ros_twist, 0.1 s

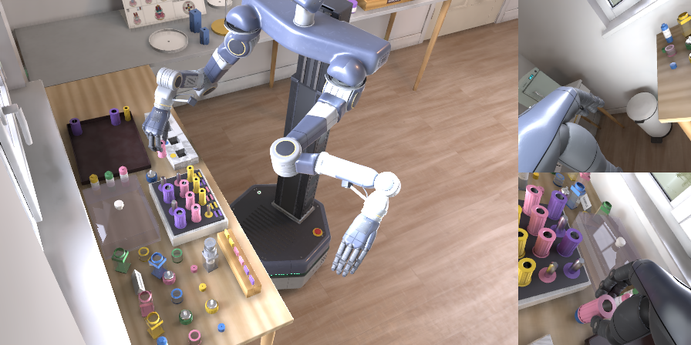R 454 -252 167, -1 0 -100, 96 29 -1, 23, tips 15 29 124, 25 66 125, 6 67 125, -10 43 56, -22 42 51. L 455 511 242, 20 2 -98, -97 -10 -20, 96, tips 15 12 123, 21 -106 124, 4 -106 125, -13 -107 122, -28 -104 102. Base. Camera 1263 762 1442, -55 -39 -74, -64 77 7

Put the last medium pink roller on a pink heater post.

right_twist: {linear: {x: 0.046, y: 0.227, z: 0.054}, angular: {x: 0.04, y: -0.01, z: 0.10}}
right_gripper: {position: 0.008}
right_thumb: {thumb_x: 0.000, thumb_y: 0.000, thumb_z: 0.000}
right_index: {index_x: 0.000, index_y: 0.000, index_z: 0.000}
right_middle: {middle_x: 0.000, middle_y: 0.000, middle_z: 0.000}
right_ring: {ring_x: 0.000, ring_y: 0.000, ring_z: 0.000}
right_little: {little_x: 0.000, little_y: 0.000, little_z: 0.000}
left_twist: {linear: {x: 0.000, y: 0.000, z: 0.000}, angular: {x: 0.00, y: 0.00, z: 0.00}}
left_gripper: {position: 0.096}
left_thumb: {thumb_x: 0.000, thumb_y: 0.000, thumb_z: 0.000}
left_index: {index_x: 0.000, index_y: 0.000, index_z: 0.000}
left_middle: {middle_x: 0.000, middle_y: 0.000, middle_z: 0.000}
left_ring: {ring_x: 0.000, ring_y: 0.000, ring_z: 0.000}
left_little: {little_x: 0.000, little_y: 0.000, little_z: 0.000}
cmd_vel: {linear: {x: 0.000, y: 0.000}, angular: {z: 0.00}}
